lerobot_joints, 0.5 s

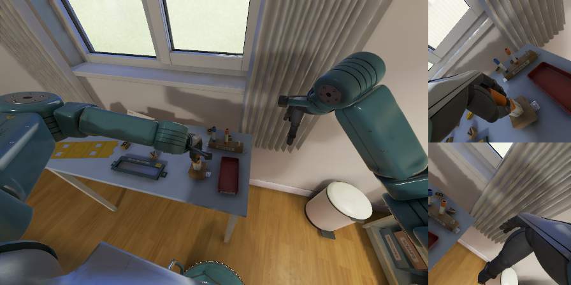R joints 73 19 -45 105 33 -109 50, 565 -108 247, 0 0 -100, 100 0 0, 96, tips 15 -12 123, 21 106 124, 4 106 125. L joints 94 49 -100 130 40 -84 96, 467 183 119, 0 -1 -100, -99 -16 1, 19, tips 17 -29 124, 24 -63 125, 6 -64 125. Torso joints 253. Base. Camera 167 23 547, 66 20 -73, 29 -96 0
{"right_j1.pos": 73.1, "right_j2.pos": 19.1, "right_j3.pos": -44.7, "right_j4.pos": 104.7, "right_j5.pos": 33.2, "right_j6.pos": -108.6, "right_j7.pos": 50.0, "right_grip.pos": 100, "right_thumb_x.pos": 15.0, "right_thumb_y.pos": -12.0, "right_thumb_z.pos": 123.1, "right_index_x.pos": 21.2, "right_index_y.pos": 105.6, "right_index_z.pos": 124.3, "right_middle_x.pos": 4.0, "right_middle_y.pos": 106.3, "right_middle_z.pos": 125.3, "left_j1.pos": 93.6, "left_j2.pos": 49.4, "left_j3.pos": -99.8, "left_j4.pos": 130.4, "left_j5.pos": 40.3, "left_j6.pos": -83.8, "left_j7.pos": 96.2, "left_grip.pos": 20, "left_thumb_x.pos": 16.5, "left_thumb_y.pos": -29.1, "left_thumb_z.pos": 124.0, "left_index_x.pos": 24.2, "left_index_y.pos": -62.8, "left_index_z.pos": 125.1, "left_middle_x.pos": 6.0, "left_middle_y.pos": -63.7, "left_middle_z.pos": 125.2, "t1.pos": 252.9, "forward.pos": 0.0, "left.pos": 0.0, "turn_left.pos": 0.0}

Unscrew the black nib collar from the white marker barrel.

{"right_j1.pos": 73.3, "right_j2.pos": 19.0, "right_j3.pos": -44.7, "right_j4.pos": 104.7, "right_j5.pos": 33.2, "right_j6.pos": -108.8, "right_j7.pos": 50.0, "right_grip.pos": 100, "right_thumb_x.pos": 15.0, "right_thumb_y.pos": -12.0, "right_thumb_z.pos": 123.1, "right_index_x.pos": 21.2, "right_index_y.pos": 105.6, "right_index_z.pos": 124.3, "right_middle_x.pos": 4.0, "right_middle_y.pos": 106.3, "right_middle_z.pos": 125.3, "left_j1.pos": 96.1, "left_j2.pos": 32.5, "left_j3.pos": -100.8, "left_j4.pos": 118.1, "left_j5.pos": 57.8, "left_j6.pos": -109.3, "left_j7.pos": 139.5, "left_grip.pos": 4, "left_thumb_x.pos": 18.8, "left_thumb_y.pos": -63.8, "left_thumb_z.pos": 108.5, "left_index_x.pos": 21.0, "left_index_y.pos": -45.0, "left_index_z.pos": 118.2, "left_middle_x.pos": 5.1, "left_middle_y.pos": -45.5, "left_middle_z.pos": 116.1, "t1.pos": 251.9, "forward.pos": -0.1, "left.pos": 0.0, "turn_left.pos": 0.0}
